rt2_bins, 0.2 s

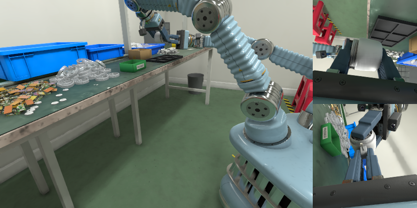R 505 408 880, -24 96 15, 11 -13 99, 12. L 482 443 886, 42 -57 -70, 80 61 -1, 51. Camera -392 696 931, 89 -21 -40, -25 -97 -5

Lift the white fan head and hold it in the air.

0 128 128 128 128 128 128 255 128 128 128 128 128 128 135
